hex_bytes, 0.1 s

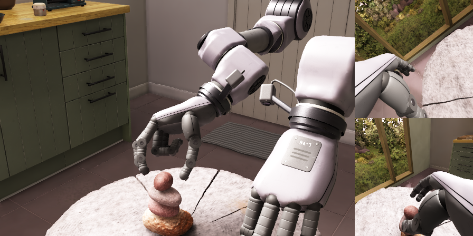R -22 344 603, -18 76 -63, -98 -8 18, 52, tips 15 14 124, 24 80 125, 5 80 125, -11 40 66, -27 38 59. L 115 335 415, 0 100 0, 60 0 80, 96, tips 15 12 123, 26 -105 124, 5 -106 125, -16 -106 122, -40 -102 103. Camera 1253, 0 39 92, 100 0 0

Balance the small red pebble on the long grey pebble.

81280676F800800800513800800800800800800800800800800800800800800800800800800800800800000800800800800800800800800800800800800800800800
